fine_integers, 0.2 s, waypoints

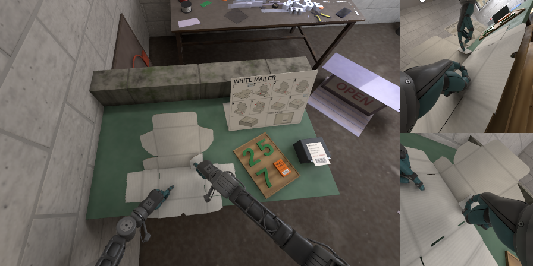R 371 -40 907, -1 -1 -100, 86 51 -1, 0, tips 33 78 95, 29 112 120, 6 40 64, -10 38 59. L 293 168 847, 29 -21 -93, -72 60 -36, 0, tips 33 -78 95, 29 -110 121, 6 -40 64, -10 -38 59. Base. Head -5 66. Camera 220 -5 1737, 41 -4 -91, -9 -100 0
37103,-4050,90721,-15610,-27225,154,0,3289,7793,9494,2906,11150,12042,572,4009,6353,-1011,3790,5869,29281,16776,84750,-12445,26491,-4715,0,3262,-7821,9477,2894,-10976,12130,560,-4006,6365,-981,-3759,5872,0,0,0,-884,11512

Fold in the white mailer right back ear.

37291,-2914,89877,-16875,-26455,160,0,3294,7767,9427,2909,11046,12039,570,4011,6345,-1010,3742,5908,28750,17143,83787,-12484,26652,-4244,0,3272,-7828,9479,2691,-9206,12537,570,-4016,6347,-978,-3761,5864,0,1,-2,-886,11512
